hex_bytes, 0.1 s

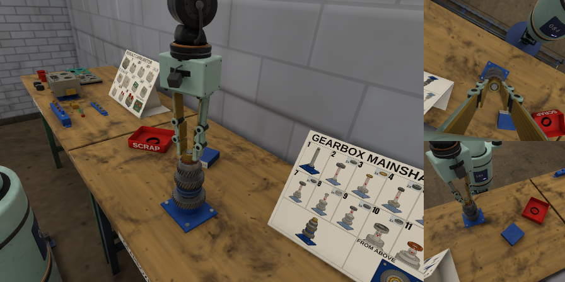R -40 354 576, 0 100 0, -87 0 50, 35. Camera 578, 3 50 87, 100 -5 0

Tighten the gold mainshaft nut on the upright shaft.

8008018008008008009A6
